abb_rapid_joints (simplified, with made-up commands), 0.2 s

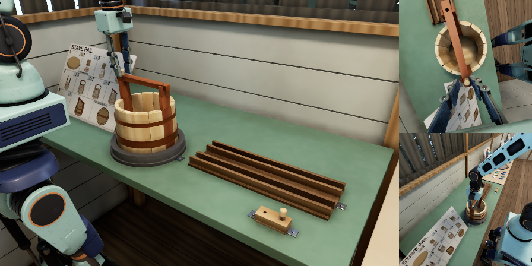R joints 8 3 6 133 0 42 -94, 362 -14 263, 5 0 -100, -100 -3 -5, 36. Torso joints 436. Base. Camera -306 -837 545, 71 54 -45, 60 -80 -1
MoveAbsJ [8.5,2.6,6.2,133.0,-0.4,41.8,-93.8], v10, fine, tool0;
g_MoveTo 36.2;
Set_torso [435.6];
Set_base [0.0,0.0,0.0];

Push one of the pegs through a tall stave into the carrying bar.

MoveAbsJ [8.6,1.4,6.1,132.7,-0.2,43.3,-93.6], v40, fine, tool0;
g_MoveTo 36.0;
